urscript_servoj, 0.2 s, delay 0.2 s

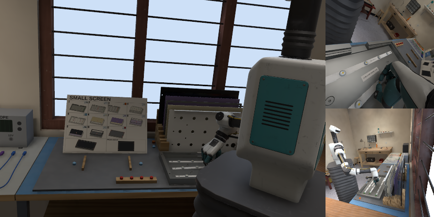R joints 4 52 74 87 -79 -91, 353 -490 841, 4 -5 -100, 31 95 -4, 2, tips 18 34 106, 19 58 108, 6 44 67, -10 42 60, -21 40 55. Torso joints 437. Base. Camera -131 692 1433, 54 -81 -25, -82 -57 8
servoj([0.0703, 0.9066, 1.2896, 1.5183, -1.3839, -1.5845])
rq_move(250)
set_thumb([0.018, 0.034, 0.106])
set_index([0.019, 0.058, 0.108])
set_middle([0.006, 0.044, 0.067])
set_ring([-0.010, 0.042, 0.060])
set_little([-0.021, 0.040, 0.055])
set_torso([0.437])
set_base([0.000, 0.000, 0.0000])

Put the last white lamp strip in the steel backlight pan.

servoj([0.1140, 0.8868, 1.2407, 1.5024, -1.4368, -1.5801])
rq_move(255)
set_thumb([0.018, 0.036, 0.105])
set_index([0.019, 0.054, 0.106])
set_middle([0.006, 0.044, 0.068])
set_ring([-0.010, 0.042, 0.061])
set_base([0.000, 0.000, 0.0001])
